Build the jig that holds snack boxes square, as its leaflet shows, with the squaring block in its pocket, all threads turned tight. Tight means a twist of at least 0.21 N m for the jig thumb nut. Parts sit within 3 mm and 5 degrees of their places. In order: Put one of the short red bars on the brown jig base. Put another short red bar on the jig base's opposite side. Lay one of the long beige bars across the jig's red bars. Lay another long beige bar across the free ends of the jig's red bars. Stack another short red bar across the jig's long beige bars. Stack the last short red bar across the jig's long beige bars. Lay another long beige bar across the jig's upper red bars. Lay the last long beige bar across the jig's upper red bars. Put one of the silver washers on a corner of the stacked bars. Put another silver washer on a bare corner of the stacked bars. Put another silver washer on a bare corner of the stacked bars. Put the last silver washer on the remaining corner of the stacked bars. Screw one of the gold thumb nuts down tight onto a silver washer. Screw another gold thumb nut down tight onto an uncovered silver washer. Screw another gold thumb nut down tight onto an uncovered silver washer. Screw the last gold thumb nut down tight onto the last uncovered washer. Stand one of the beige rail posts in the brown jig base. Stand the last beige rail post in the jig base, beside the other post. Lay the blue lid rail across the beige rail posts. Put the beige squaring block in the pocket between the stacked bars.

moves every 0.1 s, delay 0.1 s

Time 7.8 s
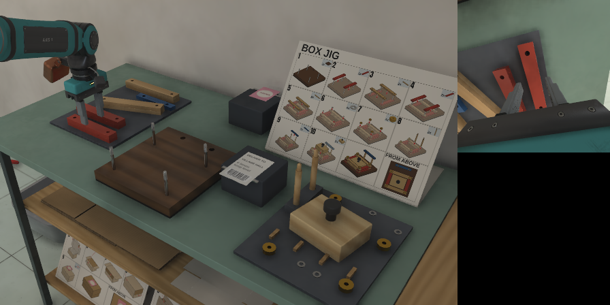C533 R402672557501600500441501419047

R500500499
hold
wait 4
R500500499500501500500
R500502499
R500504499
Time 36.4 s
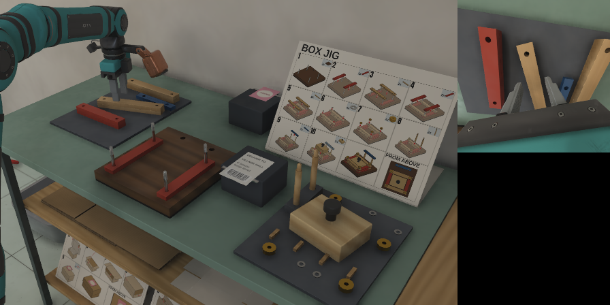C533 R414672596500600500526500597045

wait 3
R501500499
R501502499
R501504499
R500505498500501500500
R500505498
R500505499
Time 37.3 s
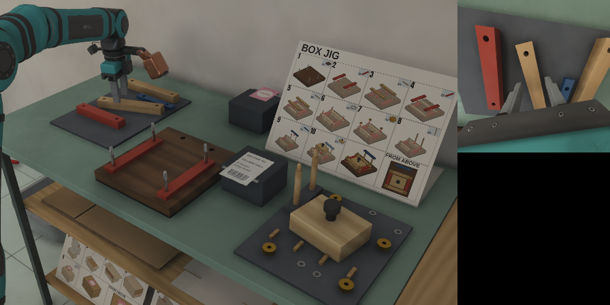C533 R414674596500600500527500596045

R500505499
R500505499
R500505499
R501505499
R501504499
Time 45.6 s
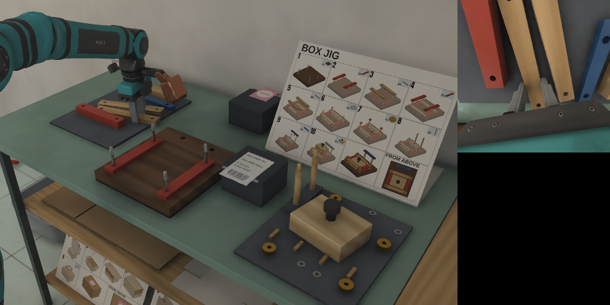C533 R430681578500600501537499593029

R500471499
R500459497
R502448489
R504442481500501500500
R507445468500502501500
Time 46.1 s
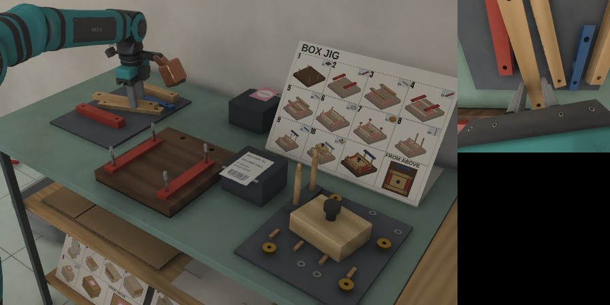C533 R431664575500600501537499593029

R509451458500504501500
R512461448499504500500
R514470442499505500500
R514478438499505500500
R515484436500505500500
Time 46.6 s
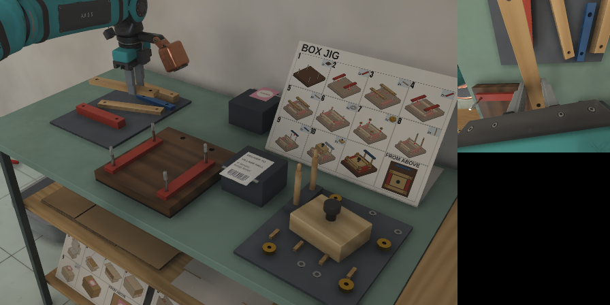C533 R436648554500600500543500590029

R515489435500505500500
R515494434500505500500
R515497434499505499500
R515499434499505499500
R515501434499505499500
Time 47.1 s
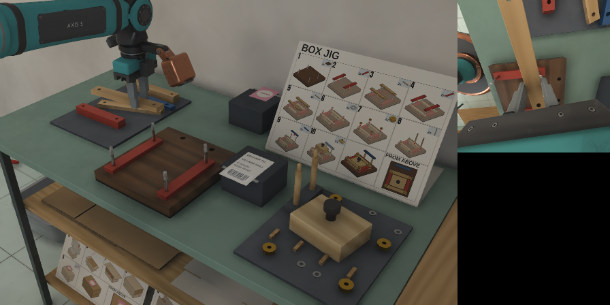C533 R443646526500600501550499587029

R515503434499505500500
R514505434499505500500
R514507435499505500500
R514511439500505499500
R513515445500505499500
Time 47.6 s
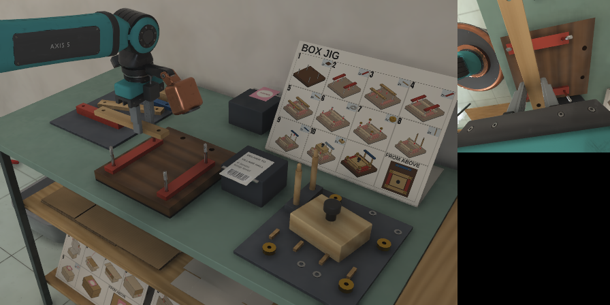C533 R450648498499600501557500582029

R510519456
R507520468499502500500
R504518481
R502514490
hold
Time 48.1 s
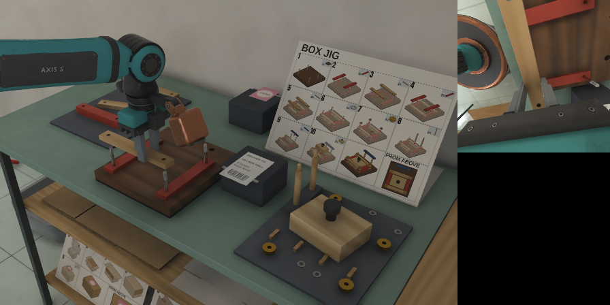C533 R453656485499600500559500580029

hold
hold
hold
hold
hold
hold
R499499500
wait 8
R499500499
R499502499
R499504499
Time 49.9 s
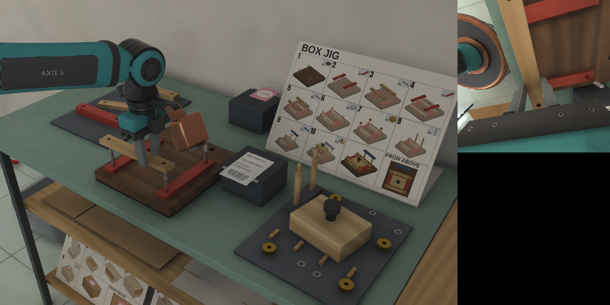C533 R453658484499600500559500581029

R499505500
R499506500
R499506499
R499506499
R499506499
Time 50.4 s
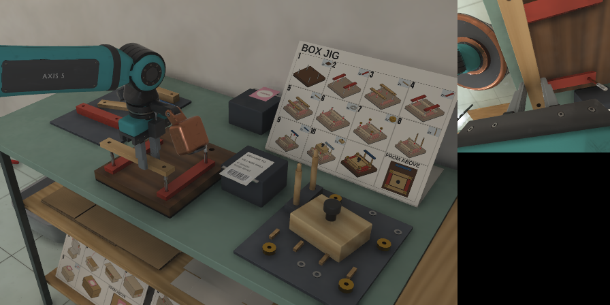C533 R453660484499600500559500580029

R500506499
R500506499500500499500
R500505499
R499505500
R499505500
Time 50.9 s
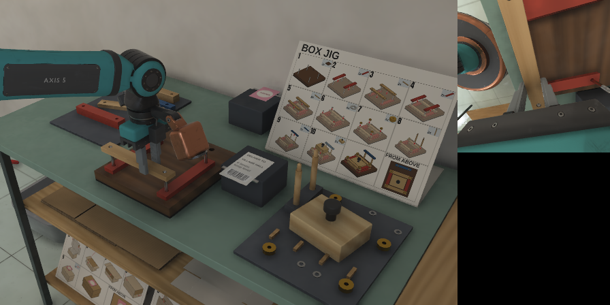C533 R453663484500600500559500580029

R499506500
R499506499
R499506499
R499506499
R499506500
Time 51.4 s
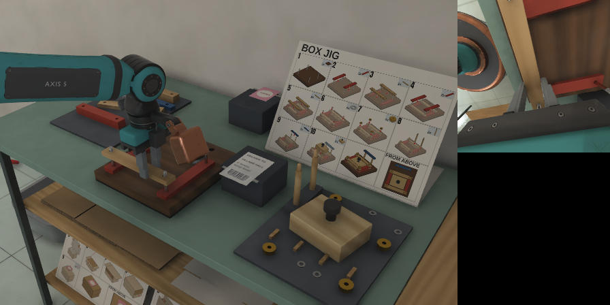C533 R453666484500600500560500580029

R499505500
R499505500
R499506499
R499506499
R500506499
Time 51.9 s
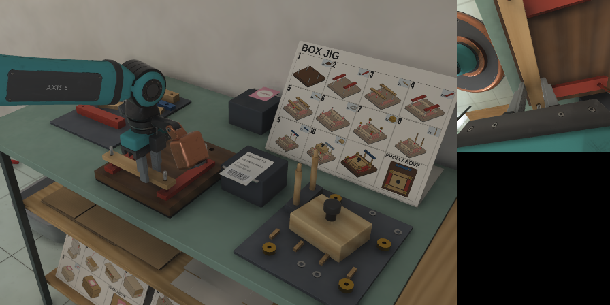C533 R453669484500600500560500580029

R500506500
R499506500
R499505500
R499504499
R499503499
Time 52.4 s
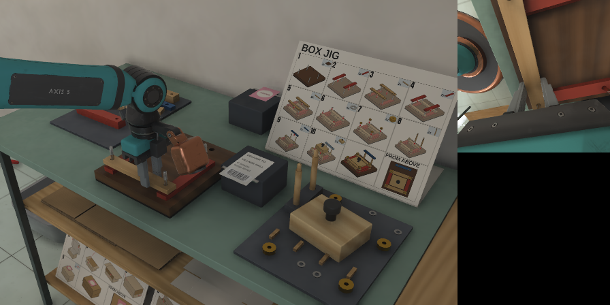C533 R453672485500600500559500580029

R499502499
hold
hold
R500500500500500500513
hold
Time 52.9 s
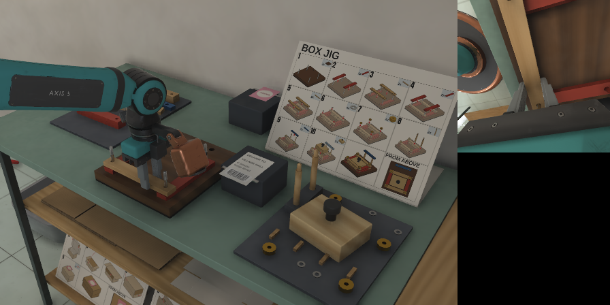C533 R453673484500600500560500580029

hold
R499499499
hold
hold
hold
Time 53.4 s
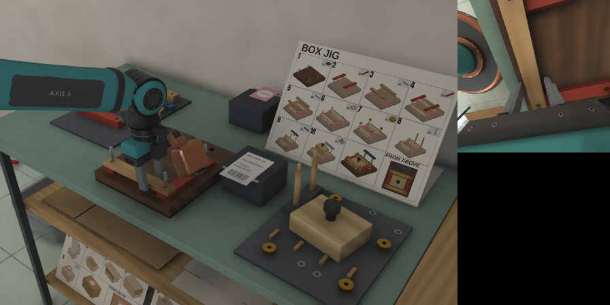C533 R453673484500600500560500580042

R499493500
R499485500
R498472503
R496462508500499500500
R491462525500498500500
R485467543500496500500
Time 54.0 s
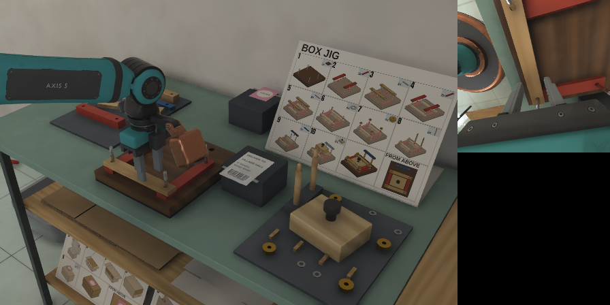C533 R452664486500600500559500581042

R480477557500495501500
R478484562500494501500
R477489564500494501500
R477492565501494500500
R477495565501494500500
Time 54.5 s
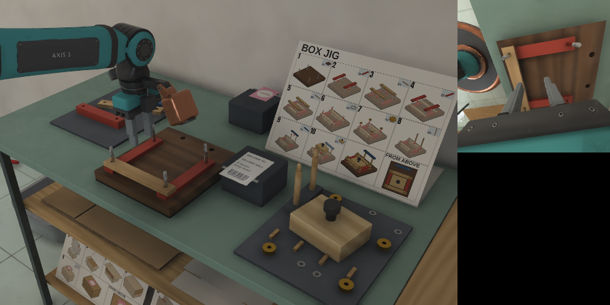C533 R444655511500600499553501585042

R477496565501493500500
R477498566501493501500
R477499566501494501503
R476500566501494501500
R476500565501494500500
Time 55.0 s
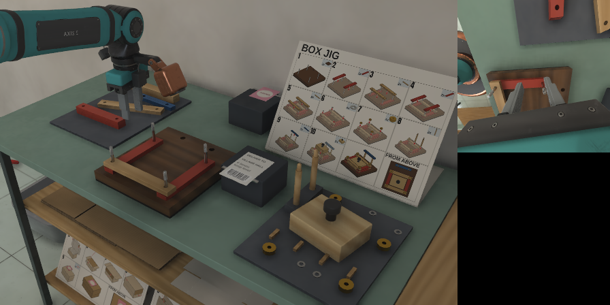C533 R434654540500600500544500590045

R477502565501494500500
R477504565501494500500
R477507565501494501500
R477510565501494501500
R478515564501494501500
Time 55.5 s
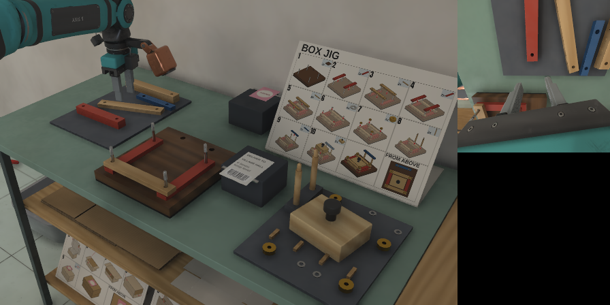C533 R424656568500600500536500593045

R479519561500494500500
R481526555500495500500
R484530546501495500500
R489533533
R493531520
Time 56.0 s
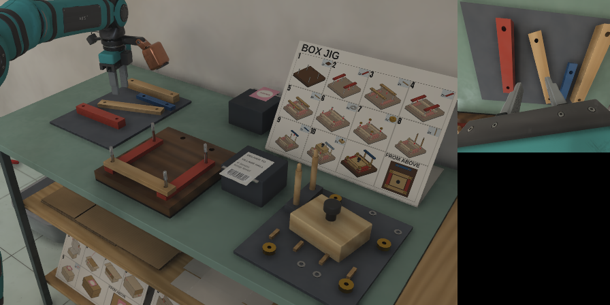C533 R415666592500600499528500596045

R497525510
R499516504
R500508501
R500503499500499500500
hold
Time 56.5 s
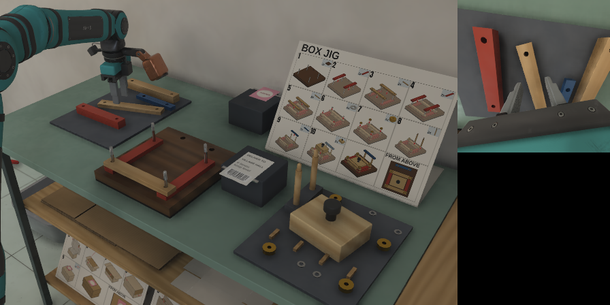C533 R414675597500600500527500596045

hold
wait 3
R501498498
hold
hold
R501498499
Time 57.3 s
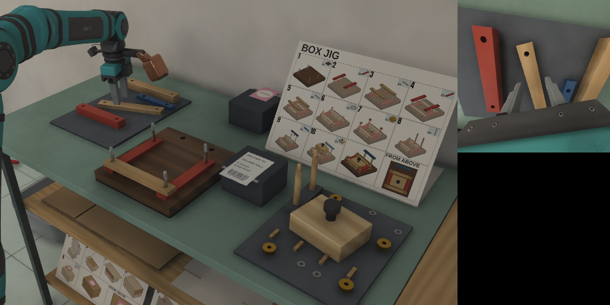C533 R414675596500600500527500596045

hold
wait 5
R500500499
R500502499
R500504499
R500505499
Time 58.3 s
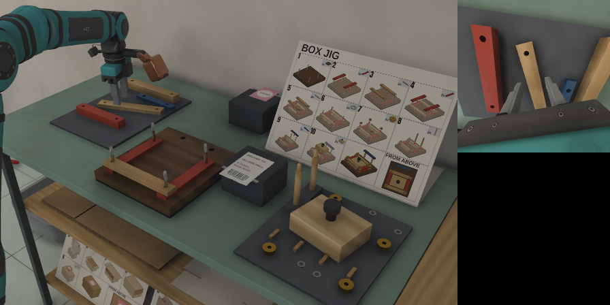C533 R414676596500600500527500596045

R500505499
R500505499
R500505499
R500505498
R500505498
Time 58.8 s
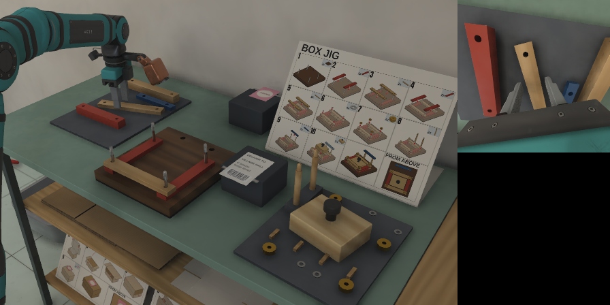C533 R414679596500600500527500596045

R500505499
R500505499
hold
R500501499
hold
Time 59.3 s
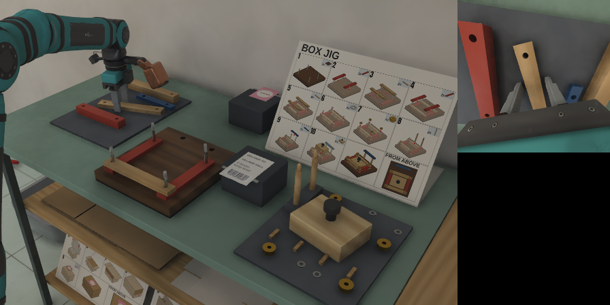C533 R414681596500600500527500596045

R500499499500500500460
R500499499500500500460
R500499499500500500467
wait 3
R501493499
R501485498
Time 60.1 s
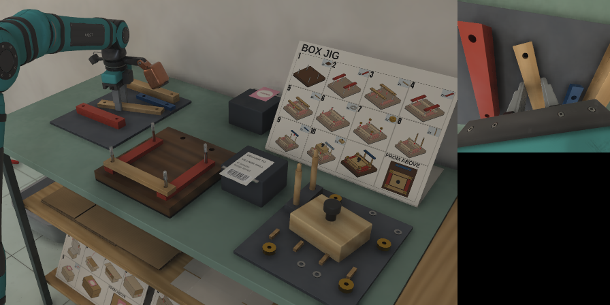C533 R414682596500600500527500596029

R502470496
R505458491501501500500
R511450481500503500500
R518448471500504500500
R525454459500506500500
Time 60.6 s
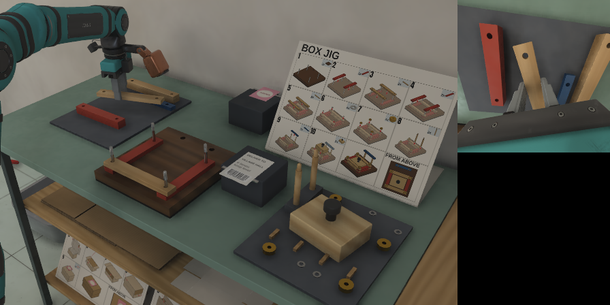C533 R416667593500600500529500596029

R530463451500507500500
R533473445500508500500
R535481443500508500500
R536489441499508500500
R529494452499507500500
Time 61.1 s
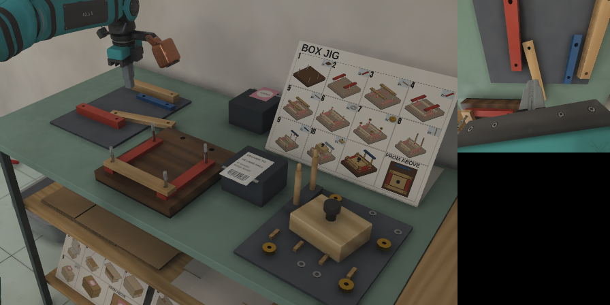C533 R430654571500600501539499592000

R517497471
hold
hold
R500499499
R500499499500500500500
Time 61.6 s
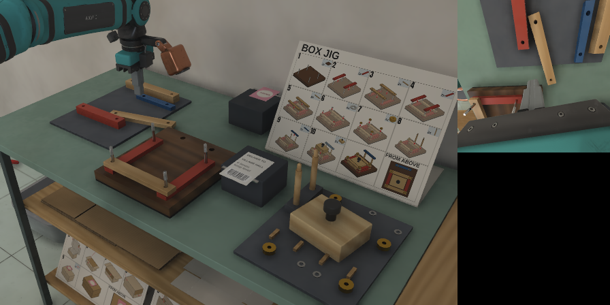C533 R436653562500600500543500590000

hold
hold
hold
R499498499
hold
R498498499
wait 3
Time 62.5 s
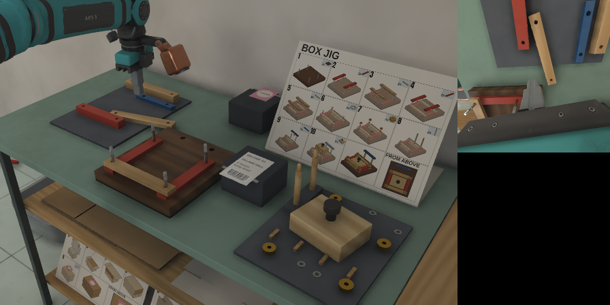C533 R436653562500600500543500590000

hold
hold
hold
hold
hold
R500499499
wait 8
R498503503500499500510
R495509507500499500516
R490519515500498500500
R486528522500497500514
R482535527500495500500
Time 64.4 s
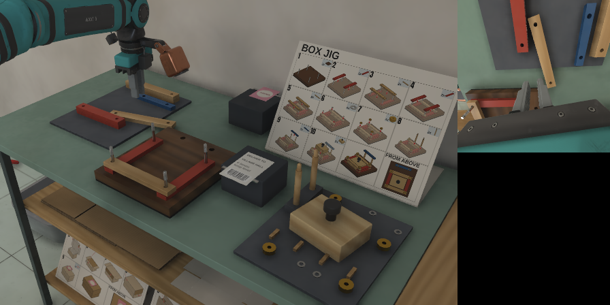C533 R434657565500600500542500591026

R481538528500495500507
R483535525501496500500
R486529520501497500500
R491521513501498500500
R495514507
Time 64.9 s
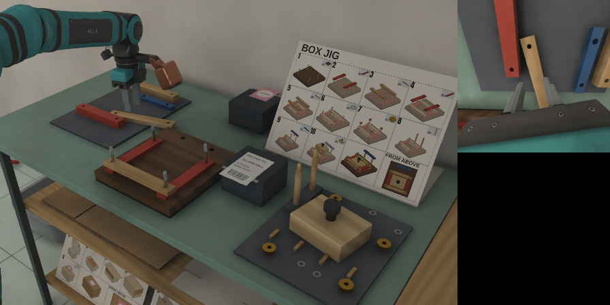C533 R427673576500600500536500593037

R498507502
hold
hold
hold
hold
hold
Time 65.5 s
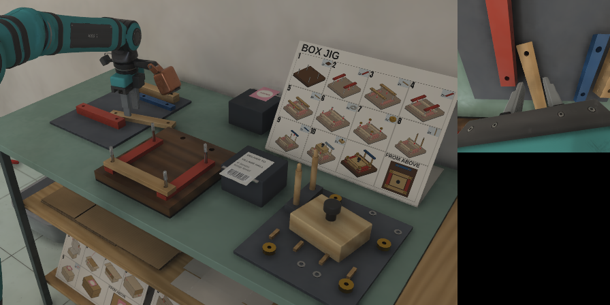C533 R426675577500600500536500593037

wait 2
R499500499
R499502499500499500500
R500504499
R500505499
R500505499
R500505499
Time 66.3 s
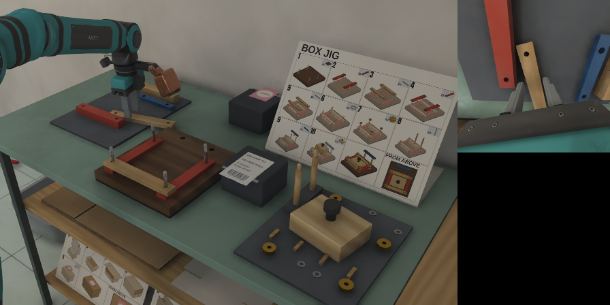C533 R426678577500600500535500594037

R500505499
R500505500
R500505500
R500505499
R500505499
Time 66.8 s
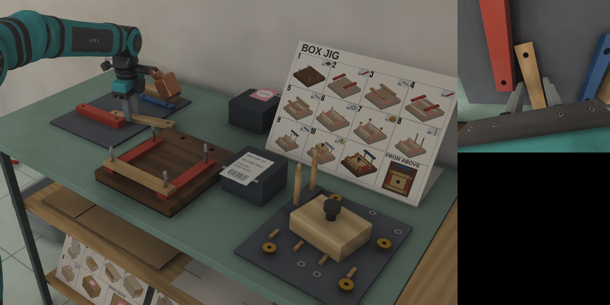C533 R426680577500600500535500594037

R500504499
hold
hold
hold
R500499499500500499463
hold
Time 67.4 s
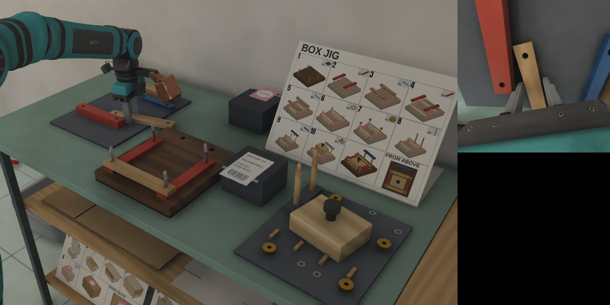C533 R426682577500600500535500594037

hold
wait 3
R500493499
R500486498
R501473497
R503462494500501500500
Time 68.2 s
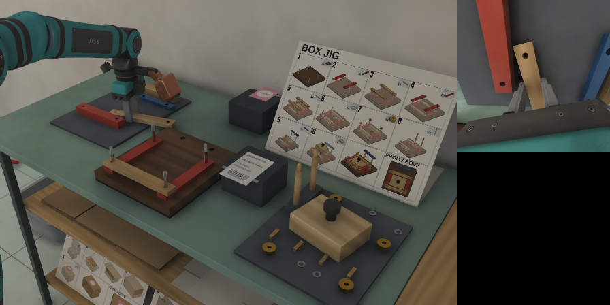C533 R426679577501600500535500594029

R507452488500502500500
R512448480500503500500
R518451470500504500500
R524459461500505500500
R528470454500507500500
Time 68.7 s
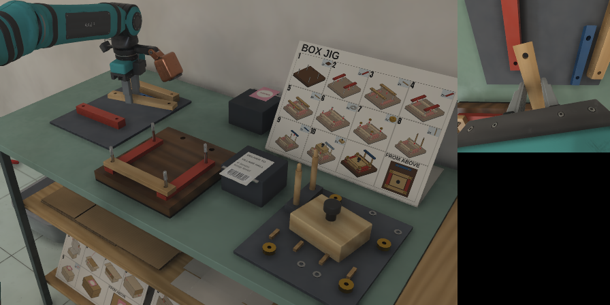C533 R431660570501600500539500592029

R531479450500507500500
R532488447499508500500
R533494447499508500500
R533498446499508500500
R533500447500508500500
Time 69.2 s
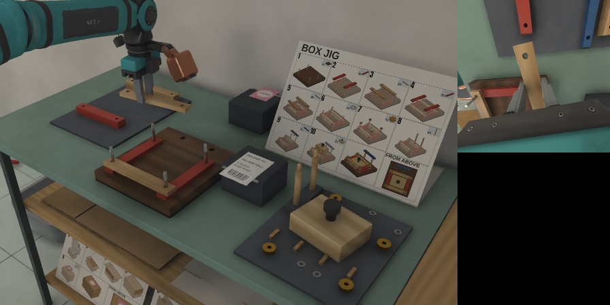C533 R444653548500600500549500587029

R532502449500507499500
R529503453500507499500
R524505460499506499500
R519507468499505499500
R513508479
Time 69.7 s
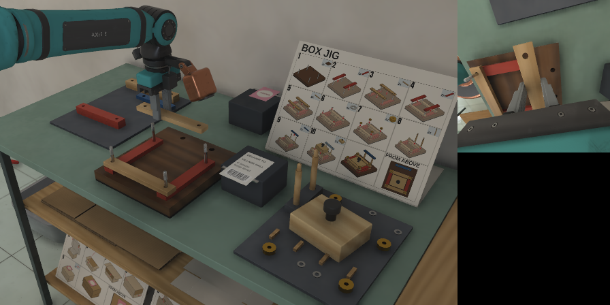C533 R457655528500600501558500582029

R507507488
R503504494
hold
hold
hold
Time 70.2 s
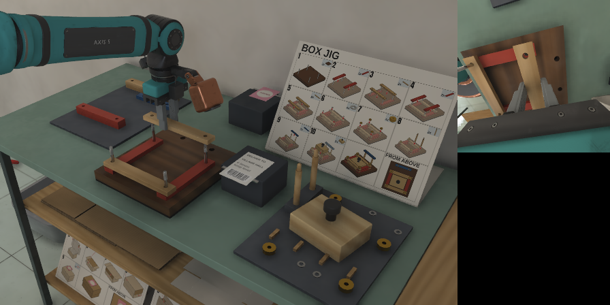C533 R460657524500600500559500581029

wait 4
R499500500
R498502500
R498504499
R499505499
R499505499
R499506499
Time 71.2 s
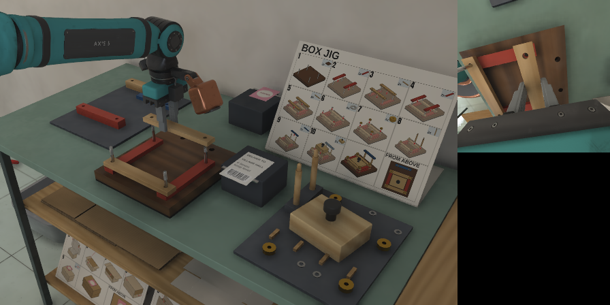C533 R460659524500600500559500581029

R499506499
R499506499
R500505500
R500505500
R499505500
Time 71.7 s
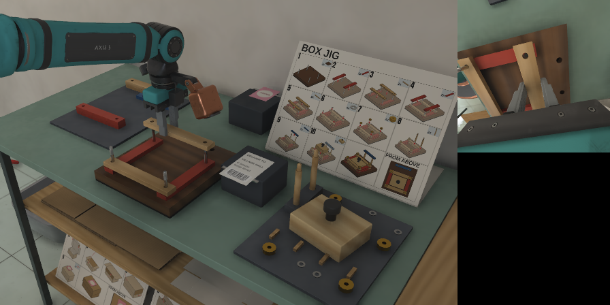C533 R460662524500600500559500581029

R499506499
R499506499
R499506499
R499506499
R499505499
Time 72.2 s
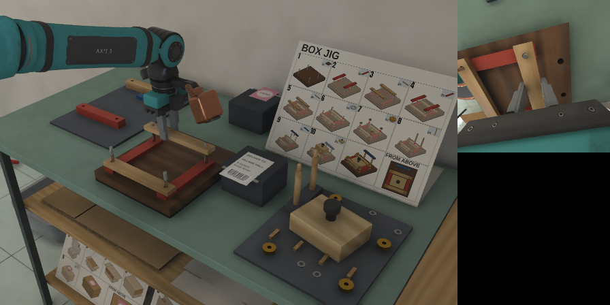C533 R460665524500600500559500581029

R500505500
R500505500
R500506500
R499506499
R499505499
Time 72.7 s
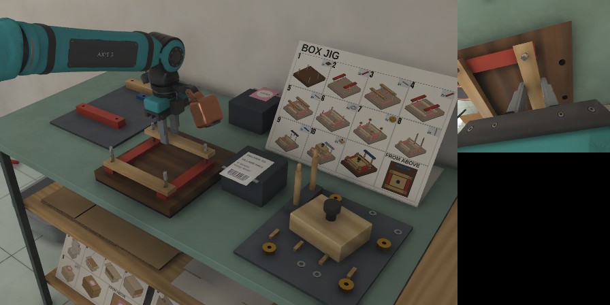C533 R460668524500600500559500581029

R499505499
R499505499
R499506499
R499506499
R499506500
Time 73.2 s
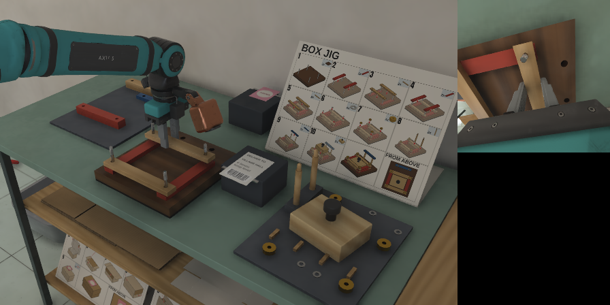C533 R460671524500600500559500581029

R500504500
R500503500
hold
R499500499
hold
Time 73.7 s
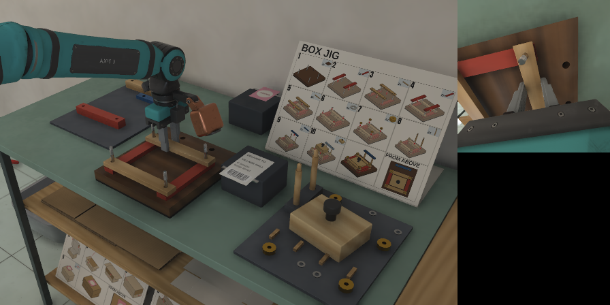C533 R460673524500600500559500581029

hold
hold
R499499500500500500513
hold
hold
hold
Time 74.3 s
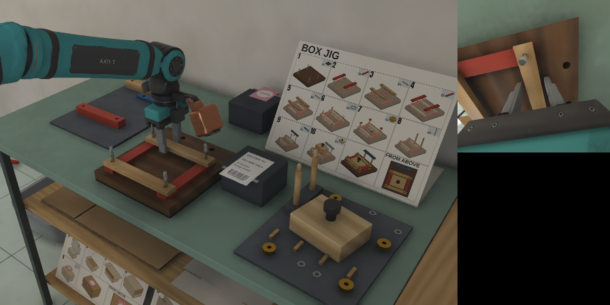C533 R460673524500600500559500581042

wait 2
R500493499
R499486499
R497472501
R493462505
R483455514
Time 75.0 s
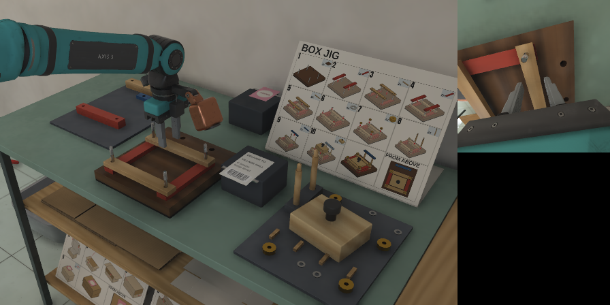C533 R459666525500600500559500581042

R474455524
R464461533
R458470538
R454479541
R452486543500499501503
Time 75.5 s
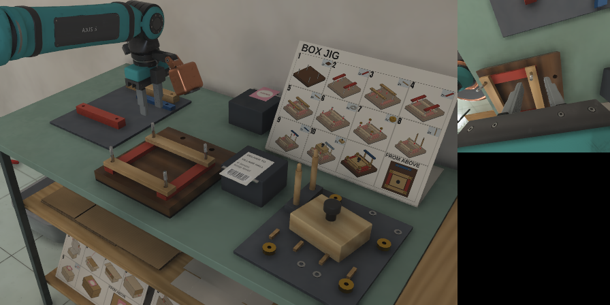C533 R444650538501600500559500581042

R451492544
R451496544501499501500
R451499544
R451502544501499501500
R451506544
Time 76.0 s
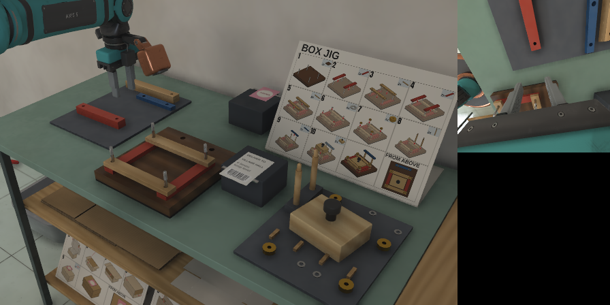C533 R423649557501600500558500581045

R452511544
R454519542
R457526540
R463535533500499500500
R471540526
